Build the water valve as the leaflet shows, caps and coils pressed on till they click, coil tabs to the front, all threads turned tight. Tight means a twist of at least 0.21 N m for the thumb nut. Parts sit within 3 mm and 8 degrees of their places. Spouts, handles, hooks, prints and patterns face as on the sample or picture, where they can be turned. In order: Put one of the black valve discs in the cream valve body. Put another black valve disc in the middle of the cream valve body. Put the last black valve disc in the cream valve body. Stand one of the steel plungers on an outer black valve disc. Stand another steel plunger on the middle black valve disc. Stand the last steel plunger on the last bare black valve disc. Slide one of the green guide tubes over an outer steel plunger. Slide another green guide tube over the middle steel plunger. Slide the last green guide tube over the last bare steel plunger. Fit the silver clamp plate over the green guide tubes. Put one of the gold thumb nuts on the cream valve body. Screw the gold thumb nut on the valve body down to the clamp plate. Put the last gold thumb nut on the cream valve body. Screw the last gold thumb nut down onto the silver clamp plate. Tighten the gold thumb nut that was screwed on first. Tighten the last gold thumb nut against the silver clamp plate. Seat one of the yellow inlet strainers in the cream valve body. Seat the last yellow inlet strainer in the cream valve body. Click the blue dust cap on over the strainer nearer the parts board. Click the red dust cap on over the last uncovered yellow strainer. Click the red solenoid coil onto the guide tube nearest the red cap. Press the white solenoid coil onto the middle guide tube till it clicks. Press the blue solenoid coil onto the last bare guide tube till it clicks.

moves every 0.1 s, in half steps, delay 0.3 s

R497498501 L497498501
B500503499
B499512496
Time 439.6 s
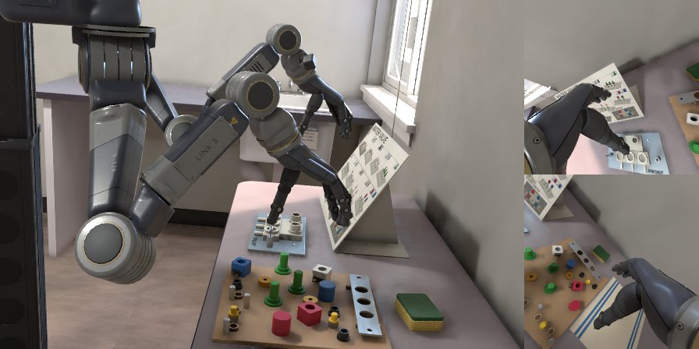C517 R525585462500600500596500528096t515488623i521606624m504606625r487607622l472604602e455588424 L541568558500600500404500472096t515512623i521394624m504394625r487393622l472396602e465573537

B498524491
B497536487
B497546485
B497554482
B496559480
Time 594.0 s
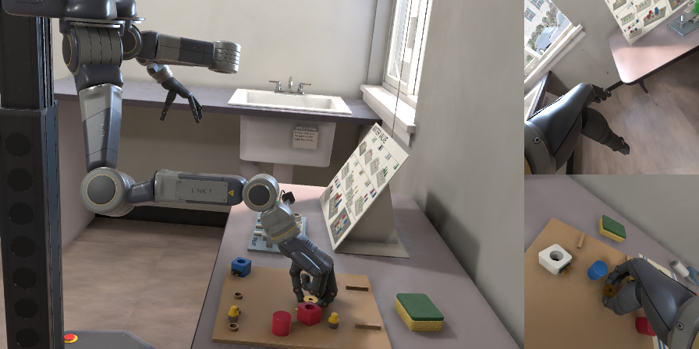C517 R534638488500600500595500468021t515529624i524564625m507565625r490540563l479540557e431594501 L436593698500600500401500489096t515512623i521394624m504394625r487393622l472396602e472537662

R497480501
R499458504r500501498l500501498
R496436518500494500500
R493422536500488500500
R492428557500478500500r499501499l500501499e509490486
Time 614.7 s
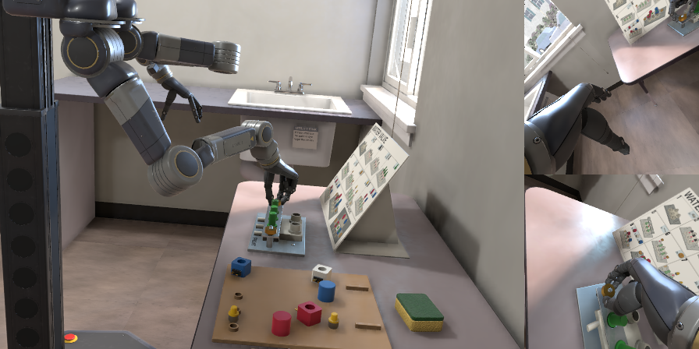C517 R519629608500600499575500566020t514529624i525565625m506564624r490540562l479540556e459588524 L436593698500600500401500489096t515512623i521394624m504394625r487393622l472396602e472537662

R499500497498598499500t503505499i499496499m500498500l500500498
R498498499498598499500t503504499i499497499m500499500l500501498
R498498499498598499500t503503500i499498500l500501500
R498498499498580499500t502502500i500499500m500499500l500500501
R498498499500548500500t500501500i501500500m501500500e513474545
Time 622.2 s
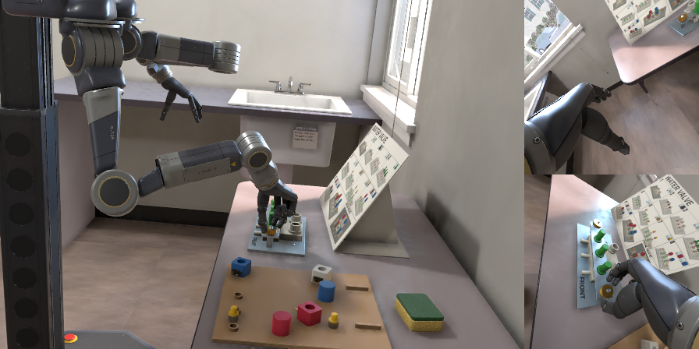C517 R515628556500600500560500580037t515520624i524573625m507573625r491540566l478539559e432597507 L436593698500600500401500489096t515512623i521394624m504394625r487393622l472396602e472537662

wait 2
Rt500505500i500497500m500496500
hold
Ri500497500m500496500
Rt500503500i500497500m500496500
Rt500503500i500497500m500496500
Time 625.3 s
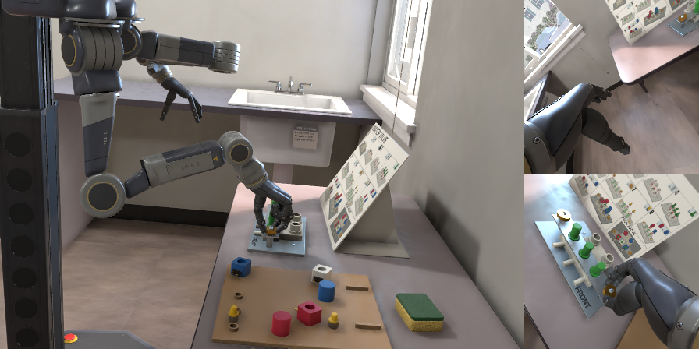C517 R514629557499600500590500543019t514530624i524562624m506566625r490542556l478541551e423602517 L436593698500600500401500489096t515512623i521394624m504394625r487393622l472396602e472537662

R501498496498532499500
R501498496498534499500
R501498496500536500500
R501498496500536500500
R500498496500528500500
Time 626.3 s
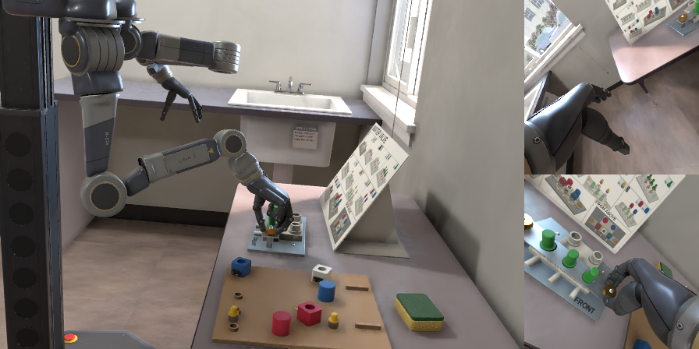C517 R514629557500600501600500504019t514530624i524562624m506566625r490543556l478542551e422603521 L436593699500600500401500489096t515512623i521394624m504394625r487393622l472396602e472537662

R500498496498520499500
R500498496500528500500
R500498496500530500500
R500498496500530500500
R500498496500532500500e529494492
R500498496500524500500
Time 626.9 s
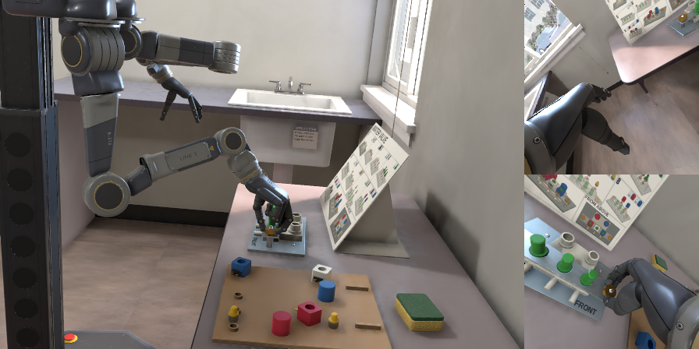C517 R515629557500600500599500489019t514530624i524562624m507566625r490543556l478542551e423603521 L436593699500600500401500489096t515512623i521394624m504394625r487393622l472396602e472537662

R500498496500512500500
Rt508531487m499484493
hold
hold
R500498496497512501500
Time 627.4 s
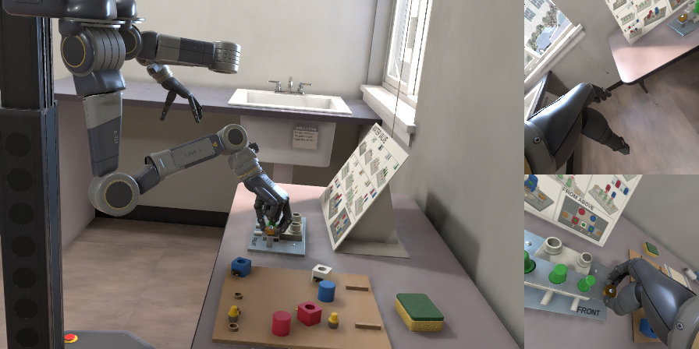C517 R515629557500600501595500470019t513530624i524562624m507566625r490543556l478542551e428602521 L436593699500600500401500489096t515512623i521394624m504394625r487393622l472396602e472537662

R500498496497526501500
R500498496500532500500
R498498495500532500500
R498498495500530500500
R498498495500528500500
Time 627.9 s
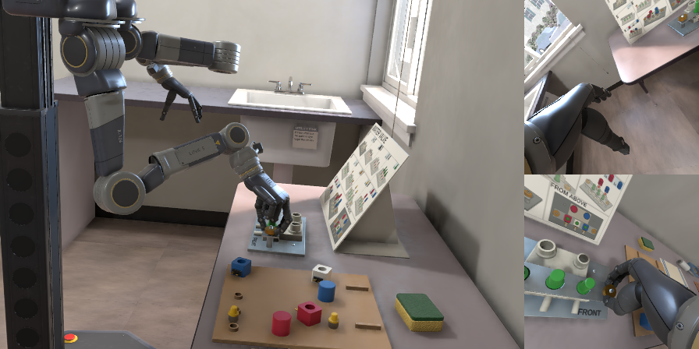C517 R515629557500600500591500459019t514530624i524562624m507566625r490543556l478542551e430601521 L436593699500600500401500489096t515512623i521394624m504394625r487393622l472396602e472537662

R498498495500518500500
R498498495499508502500
Rt509531486
hold
R498498495500502500500
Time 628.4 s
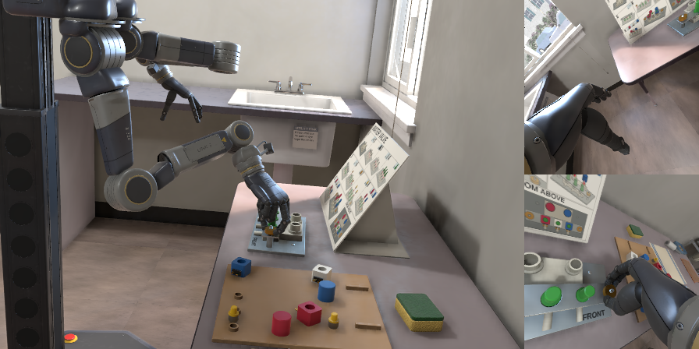C517 R515629557501600500580500440019t513530624i524562624m507566625r490543556l478542551e436600522 L436593699500600500401500489096t515512623i521394624m504394625r487393622l472396602e472537662

R498498495500510500500
R498498495500520500500
R498498495499524502500
R498498495499522502500
R498498495500514500500
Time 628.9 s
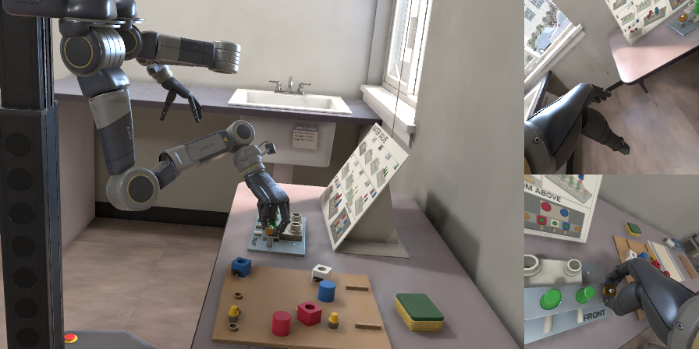C517 R515629557500600500577500436019t514530623i524562624m507566625r490543556l478542551e437599522 L436593699500600500401500489096t515512623i521394624m504394625r487393622l472396602e472537662

hold
hold
R496496492t507524491i498491497m498487495
R495496492499496502500t503508498i499497499m499495499
R495498492499466502500t500499500i500501500m500501500
R495500492499432502500t500498500i500502500m501502500e441516476
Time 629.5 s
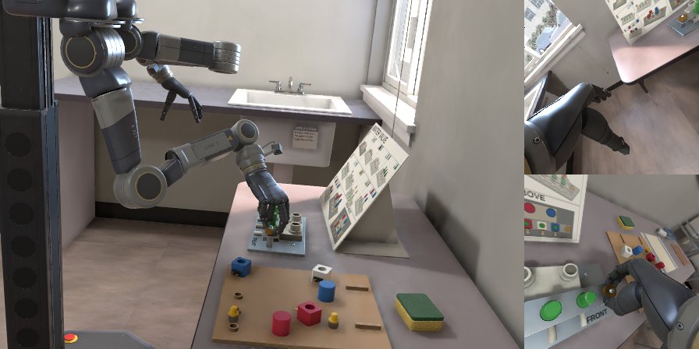C517 R515629557501600500569500427019t514530623i524561624m507567625r490543556l478542551e441598524 L436593699500600500401500489096t515512623i521394624m504394625r487393622l472396602e472537662

R494500493500416500500t499498500i500503500m501504500e429516480
R497500497500412500500t498498500i500503500m500505500
R498500499500410500500t499494500i499507500m500505500r500498504l500498504
R497500501500410500500t500495500i499507500m499502500l500499503
R497498501503412499500i499506500r500498507l501498505
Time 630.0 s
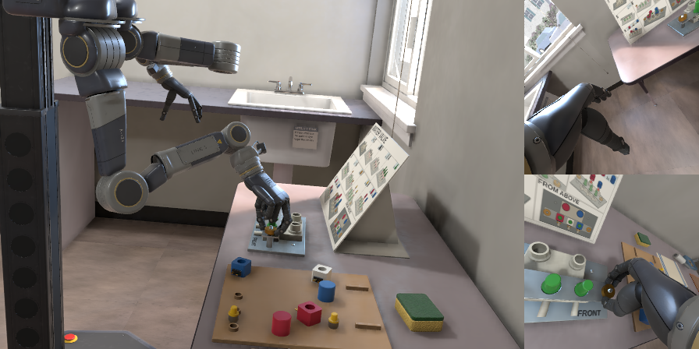C517 R515629556500600500593500462026t515526624i525565625m507569625r490543556l478542551e430601520 L436593699500600500401500489096t515512623i521394624m504394625r487393622l472396602e472537662

R498498499503420499500t501499500i500502500r500500504l501499502
R498498499501450498500r500500504l500500502
Ri500499500r500500502l500500502
Rr500500502
Rr500500502l500500502
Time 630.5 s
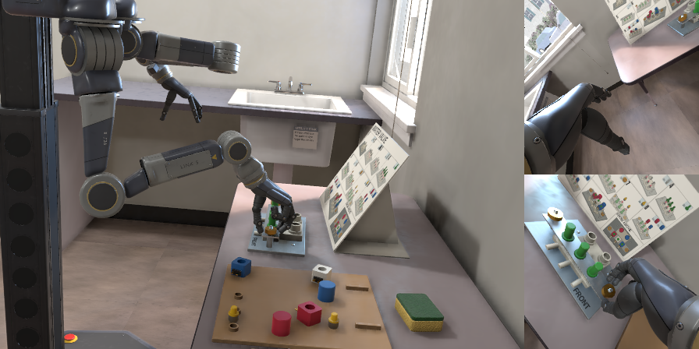C517 R515629556500600500591500542037t514521624i524574625m506573625r490541562l478540556e423602517 L436593699500600500401500489096t515512623i521394624m504394625r487393622l472396602e472537662

Rt500504500i500496500m500495500r500499502l501499502
Rl501499502
R498500499t500504500i500496500m500495500
Rt500503500i500496500m500495500
Rt500503500i500496500m500495500
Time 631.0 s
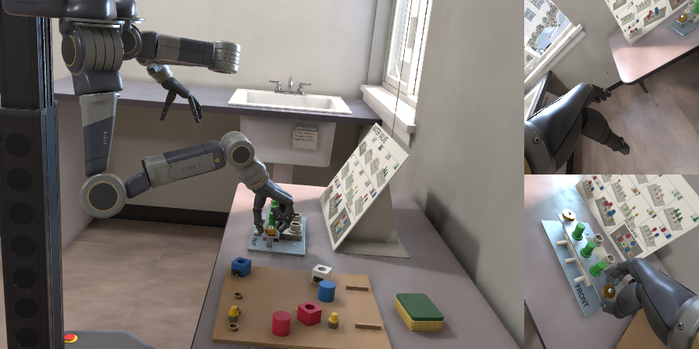C517 R515629557500600500587500548035t515522624i524572625m506572625r490541566l478540558e424601516 L436593699500600500401500489096t515512623i521394624m504394625r487393622l472396602e472537662

Rt500503500i500496500m500500501
Rt500499500i500496500m500501499
Rt500501500i500501500m500498499
Rt501513497i499495499m500491497r500500498l500501499
Rt502524493i498490497m499487496r500500497l500500497
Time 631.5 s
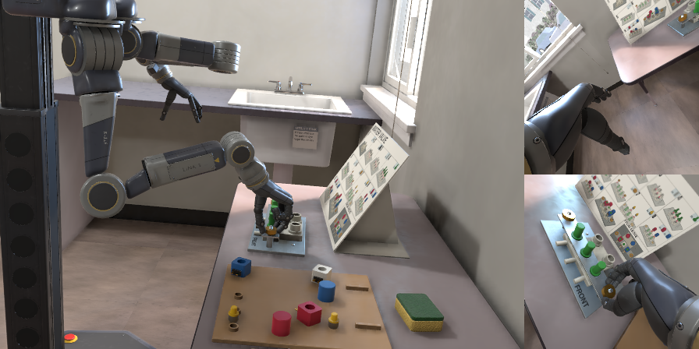C517 R515629557500600500588500548025t515526624i524565625m506567626r490540566l479539559e424601516 L436593698500600500401500489096t515512623i521394624m504394625r487393622l472396602e472537662

R498498499500506500500t502524492i498488496m499487495r500500497l501500497
R498498499500520500500t503524492i498488496m499487495r500500497l501500497
R498498499500530500500t504525492m500486495r500500497
R498498499500532500500t505528490i498487496m500485494r500500497l500500498e495502507
R498498499500532500500t507531487i498486495m500483492r500500497l500500498
R499498497500532500500t508534486i498485495m499481491r500500497l500501498
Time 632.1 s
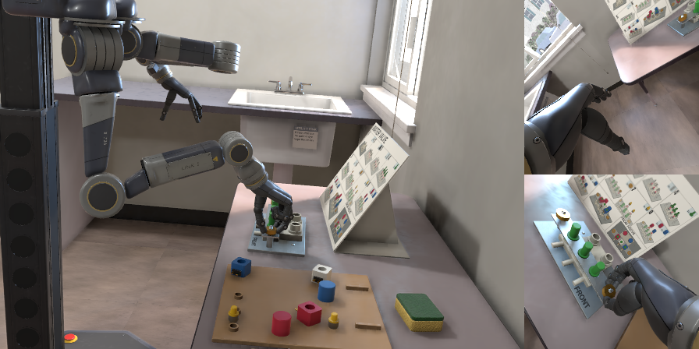C517 R514629557500600500592500540021t513528624i524564625m506565625r490540562l479539556e423602517 L436593698500600500401500489096t515512623i521394624m504394625r487393622l472396602e472537662

R499498497500532500500t509533486r500501497l500501498
R500498496498532499500i497487495m498480491l500501498
R500498494498526499500
R500498494500514500500r499501499l500501499
hold
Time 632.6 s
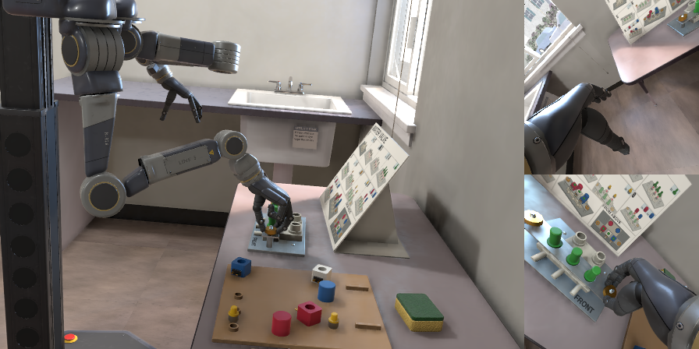C517 R514629557500600500599500511018t514530623i524561624m507566626r490540558l479540553e422602520 L436593699500600500401500489096t515512623i521394624m504394625r487393622l472396602e472537662

R499498491
Ri498489496m500479490r500502499
R499498491500508500500
R499498491500520500500
R498498493500528500500
R499498491497532501500t509531487m496478490
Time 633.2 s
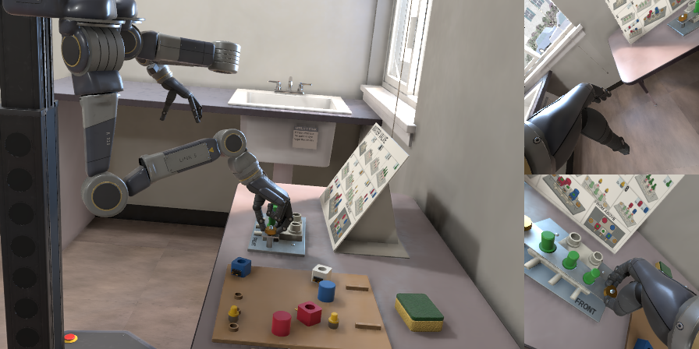C517 R515629558500600500600500503018t513530623i523560624m507566626r490542557l478541551e422603521 L436593699500600500401500489096t515512623i521394624m504394625r487393622l472396602e472537662

R501498492497526501500
R499498491500514500500t512531487m496477489
hold
hold
R497498490499512502500
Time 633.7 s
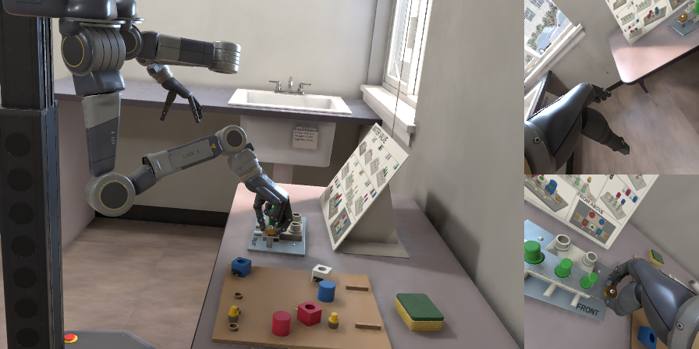C517 R515629558500600500598500481018t511530623i523560624m507567626r490543556l478541551e426602521 L436593699500600500401500489096t515512623i521394624m504394625r487393622l472396602e472537662

R497498490499520502500
R497498490497524501500
R497498490497524501500
R497498490500516500500
hold
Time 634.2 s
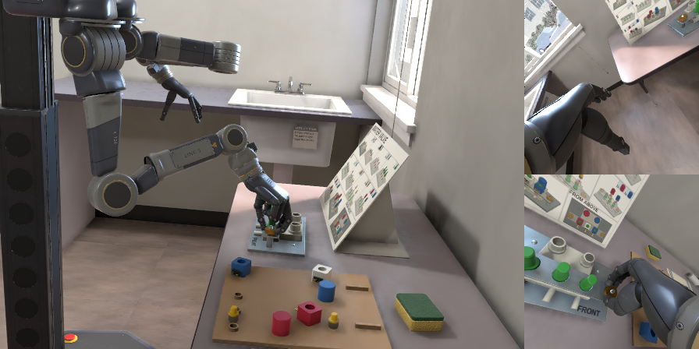C517 R515629558500600501596500474018t513530623i523560624m504566626r490543556l478541551e427602521 L436593699500600500401500489096t515512623i521394624m504394625r487393622l472396602e472537662

hold
R497500490499476502500
R497498490497454501500e471504491
R497498490498466499500
R499498491500488500500
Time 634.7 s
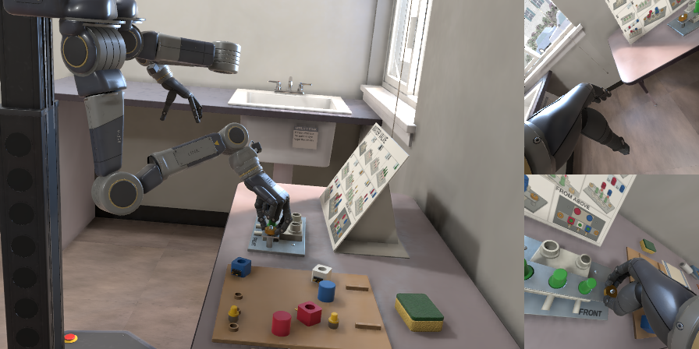C517 R515629558501600501593500464018t513530624i523560624m504566626r490543556l478541551e429601521 L436593699500600500401500489096t515512623i521394624m504394625r487393622l472396602e472537662

R498498493
Rt503531487m501480490
Rt502524491i499491497m501485493
R496498492500498500500t501508498i500497499m501495498
R497496490500494500500t500499500i500501500m500501500
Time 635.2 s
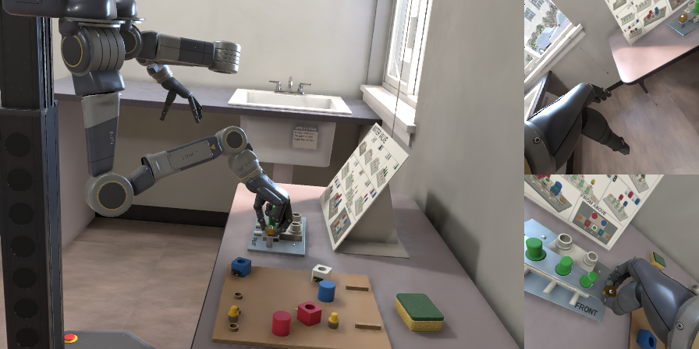C517 R515629557500600500599500487018t518530624i523561625m504564625r490543556l478541551e425602520 L436593699500600500401500489096t515512623i521394624m504394625r487393622l472396602e472537662

Rt500498500i499502500m500502500
Rt500497500i499503500m499502500
Rt500497500i500503500m499504500
Rt498492500i500507500m501505500r500499502l500499502
Rt497494500i500508500m502505500r500498506l500498505
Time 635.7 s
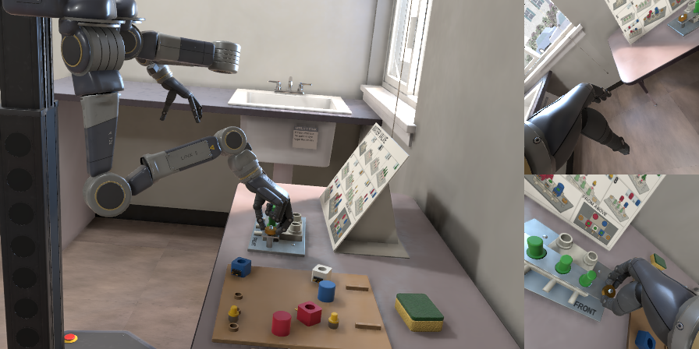C517 R515629557500600501599500490023t519527624i523564625m504567625r490543556l478541551e424602520 L436593699500600500401500489096t515512623i521394624m504394625r487393622l472396602e472537662

Ri500505500r500499504l500499504
Rt498500500m502501500
Rr500500502l501500502
R496500499
Rr500500502
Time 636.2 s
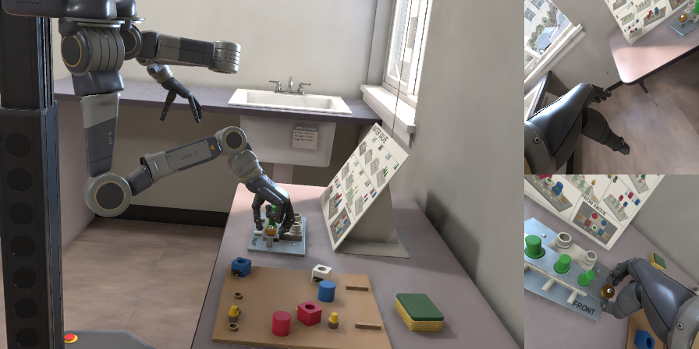C517 R515629556500600500599500490037t516520624i523573625m505573626r490541561l478540555e424602520 L436593698500600500401500489096t515512623i521394624m504394625r487393622l472396602e472537662

R498500499r500500502l500500502
Rr500500502
Rr500500502l500500502
hold
R499490502500498500500r500499501
R498474506r500499501
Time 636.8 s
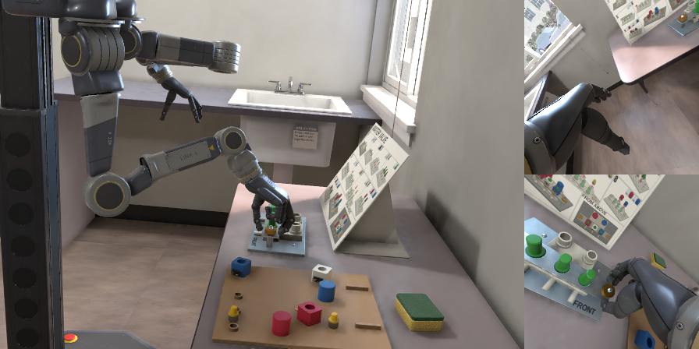C517 R515629556500600500599500490037t515521624i523573625m506573626r490541564l478540559e424602521 L436593699500600500401500489096t515512623i521394624m504394625r487393622l472396602e472537662

R499466515500490500500t500499500
R500468523500478500500
R502472535500468500500
R502476546500464500500
R504482559500462500500
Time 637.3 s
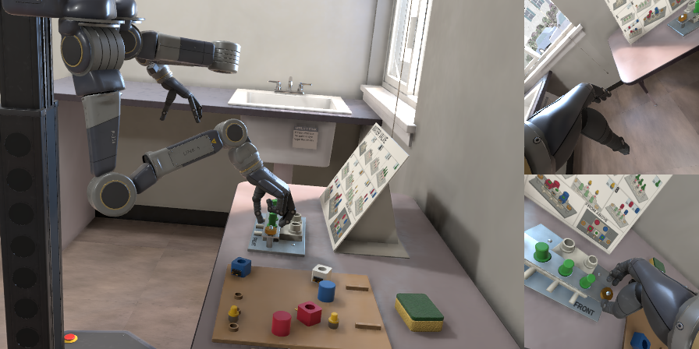C517 R515624559500600500600500496037t515521624i523573625m506573626r490540566l478539559e427602519 L436593699500600500401500489096t515512623i521394624m504394625r487393622l472396602e472537662

R503488572500462500500
R503492578502462501500e559478492
R503496578502462501500
R506498581503462499500
R506500588503464499500
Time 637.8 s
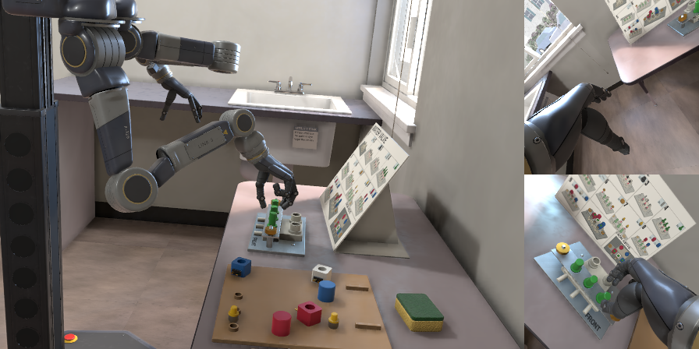C517 R516619575500600499595501531037t515520624i523573625m506573626r490540566l478539559e438598516 L436593698500600500401500489096t515512623i521394624m504394625r487393622l472396602e472537662

R506502588500464500500
R504506581500462500500
R503508565503464499500
R502512546503466499500e532478512
R502514529503472499500
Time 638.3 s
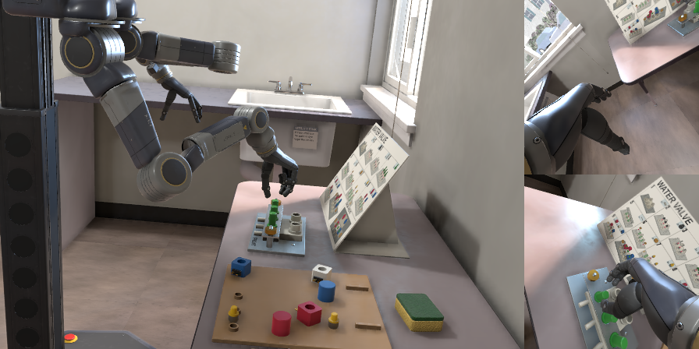C517 R518619599499600499578501562037t515520624i523573625m506573626r490540566l478540559e455591519 L436593699500600500401500489096t515512623i521394624m504394625r487393622l472396602e472537662

R501516515503482499500
R497512507500492500500
R497506501500498500500
hold
hold
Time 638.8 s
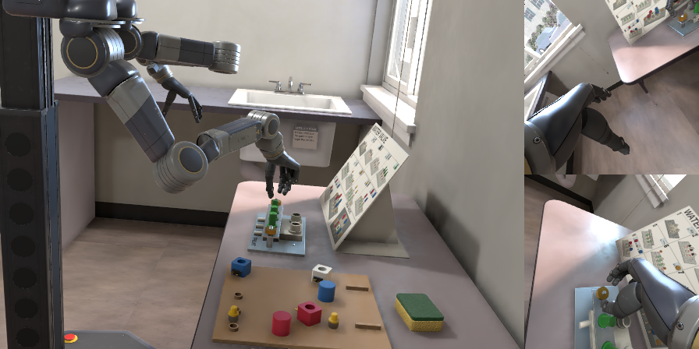C517 R519623609500600500560500580037t515520624i523573625m506573626r490540566l478540559e462586523 L436593699500600500401500489096t515512623i521394624m504394625r487393622l472396602e472537662

hold
hold
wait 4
R499510497
R499520497
R497524497
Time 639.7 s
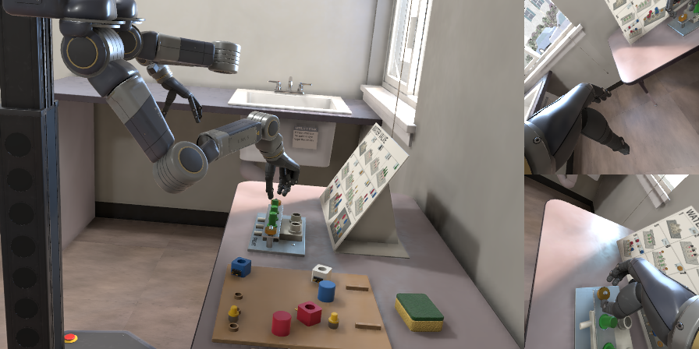C517 R519623609500600500560500580037t515520624i523573625m506573626r490540566l478540559e462586523 L436593699500600500401500489096t515512623i521394624m504394625r487393622l472396602e472537662

R497522497
R496514499
hold
hold
R498498499t500503500i500497500m500495499
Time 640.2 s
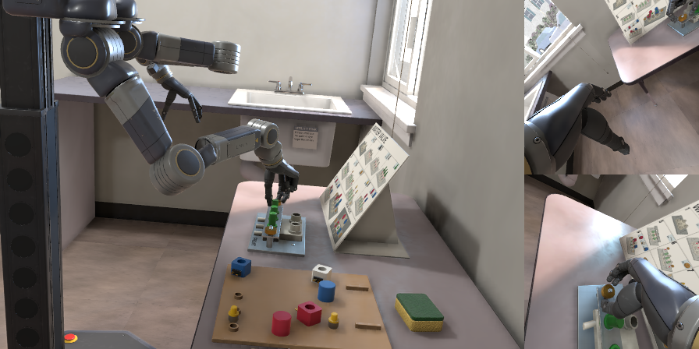C517 R519629609500600500560500580037t515520624i523573625m506573626r490540566l478540559e460587523 L436593699500600500401500489096t515512623i521394624m504394625r487393622l472396602e472537662

Rt500504500i500496500m500494499
Rt500504500i500496500m500495500
Rt500504500i500496500m500496500
Ri500496500m500501500
Rt500503500i500496500m500501500
Rt500503500i500496500
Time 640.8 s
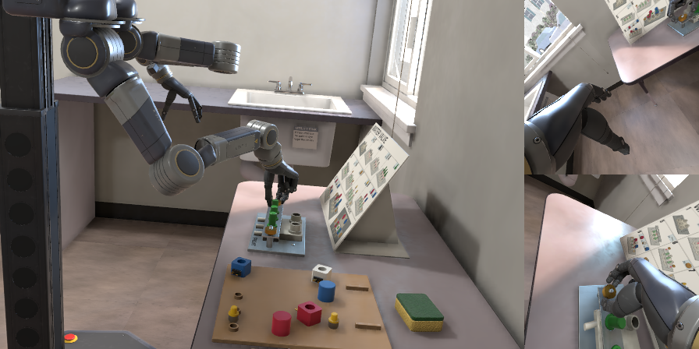C517 R518629609500600500560500580030t515524624i523569625m506568625r490540566l478540559e460587524 L436593699500600500401500489096t515512623i521394624m504394625r487393622l472396602e472537662

Rt500499500i500496500
Rt500505499i500498499m500497499
Rt501514496i499494498m500493498r500500497l501500498
R499498497500502500500t501516496i499494498m500493498
R499498497500512500500t501516496i499493498m499493498r500500497l501500497
R498498499500526500500t502518494i499491497m499491496r500500497
R500498500500532500500t503522493i498490497m499489496r500500497l500500498
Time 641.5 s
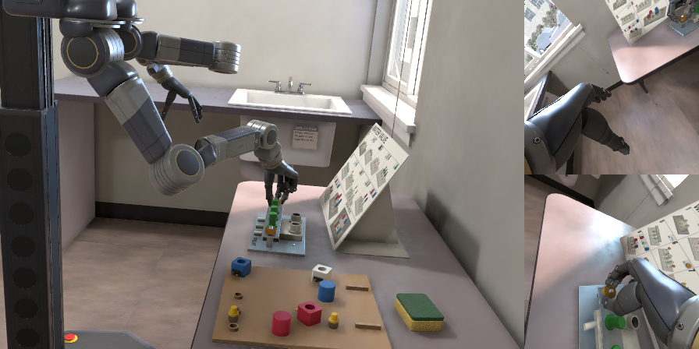C517 R518629609500600500560500580023t515527624i524564625m506567625r490540565l479539559e460587524 L436593699500600500401500489096t515512623i521394624m504394625r487393622l472396602e472537662

R501498498500532500500t504525491i498488496m500487495r500500497l500500498
R501496498501532498500t506528489i497487495m500486494r500500497l500500498
R501498498501532498500t507531487i497486495m500485494l500501498
R501498498500532500500r500501497l500501498
R501496498500530500500t508531487l500501498
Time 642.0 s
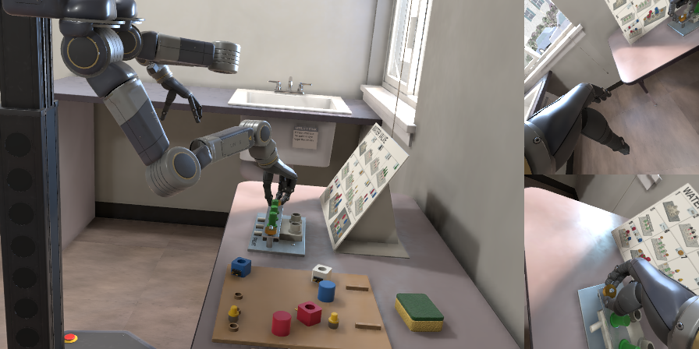C517 R518629609499600500576501565021t513529624i524563625m506566625r490540561l479540555e458589526 L436593699500600500401500489096t515512623i521394624m504394625r487393622l472396602e472537662

R501498498500520500500l500501498
Rr499501499
hold
hold
R501498498498512499500t509531487m499484493r500502499e507494505
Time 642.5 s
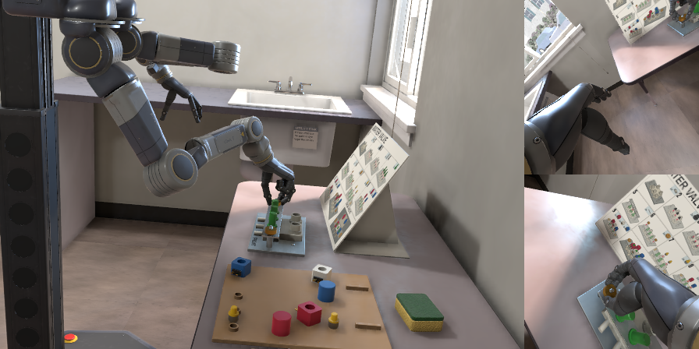C517 R518629609499600500590500544020t512529623i524563625m506566625r490541557l478541552e456591530 L436593699500600500401500489096t515512623i521394624m504394625r487393622l472396602e472537662

R501498498498524499500
R501498496500528500500
R501498496500528500500
R501498498500528500500
R501498498500526500500t509531487i497485495m500485494
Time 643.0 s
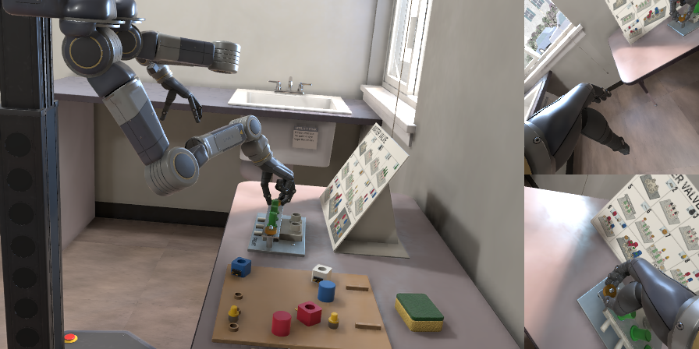C517 R518629609500600500594500535020t513529624i524563625m505566625r490543556l478541551e457590531 L436593699500600500401500489096t515512623i521394624m504394625r487393622l472396602e472537662

R501498496500516500500
hold
hold
R501498498500518500500
R501498498500534500500
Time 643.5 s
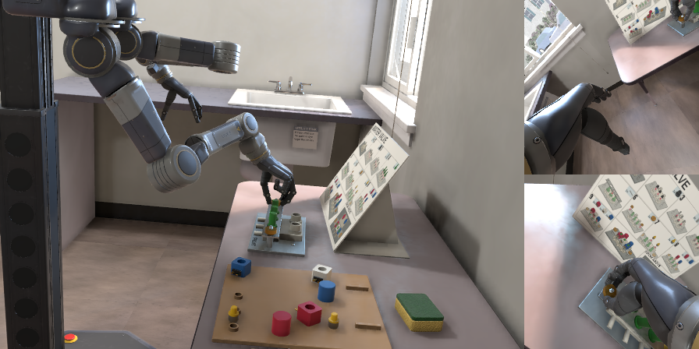C517 R519629609499600500599500514020t513529624i524563625m505566625r490543556l478541551e457590535 L436593699500600500401500489096t515512623i521394624m504394625r487393622l472396602e472537662

R501498498500538500500
R501498498500534500500
R499498497498522499500
R500498496t510531486i497485494
hold
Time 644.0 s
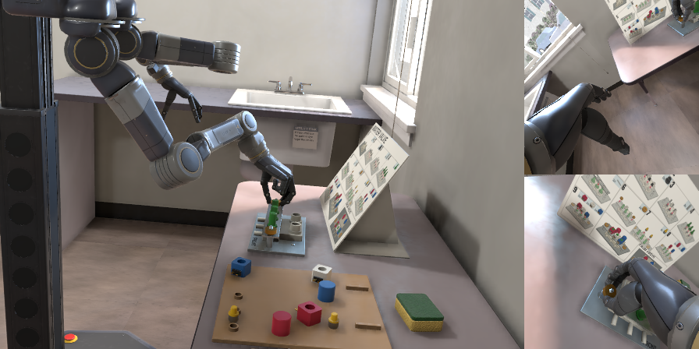C517 R519629609500600501600500494020t514529624i524563625m505566625r490543556l478541551e458589540 L436593699500600500401500489096t515512623i521394624m504394625r487393622l472396602e472537662

hold
R500498496500516500500
R500498496500532500500
R499498497500536500500
R499498497500534500500e514480531
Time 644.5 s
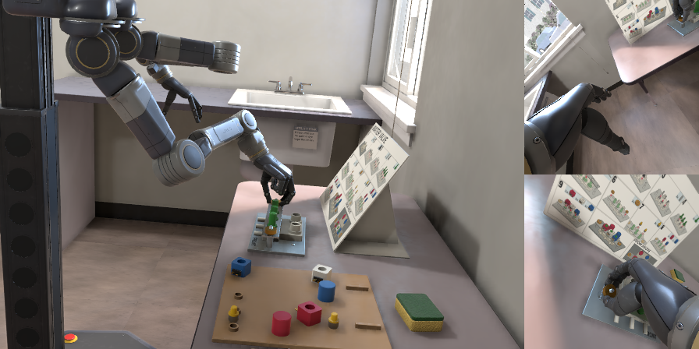C517 R519629609500600500599500485020t514529623i524563625m505566625r490543556l478541551e458588542 L436593699500600500401500489096t515512623i521394624m504394625r487393622l472396602e472537662

R500496496499522502500
hold
R499498497500504500500
Rt511531487m500485493
hold
